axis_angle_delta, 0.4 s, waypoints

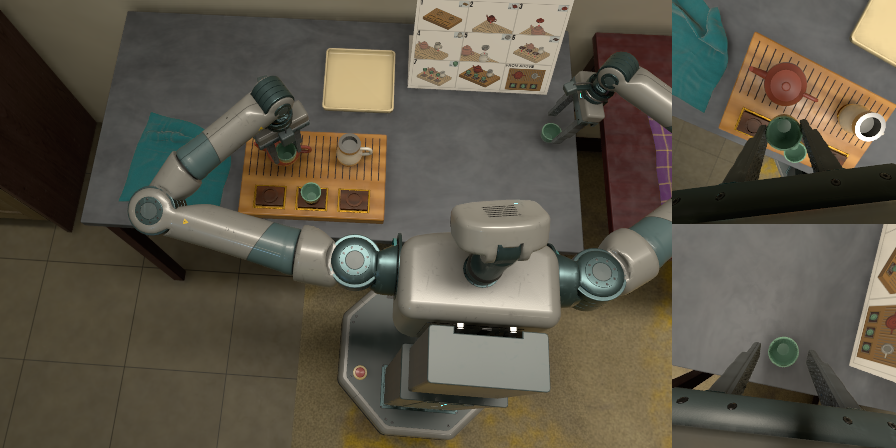R 561 -275 872, -2 21 -98, 100 9 -1, 74. L 383 431 976, 0 0 -100, 58 -82 1, 51. Base. Camera -226 232 2264, 32 4 -95, 8 -100 -2

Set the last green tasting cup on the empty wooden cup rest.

right position: 0.0 0.0 0.0; rotation: -0.99 -0.15 -0.01 0.1
left position: -6.6 4.9 -5.7; rotation: 0.52 0.84 0.14 0.4; gripper: 3.8
base: 0.0 0.0 0.0
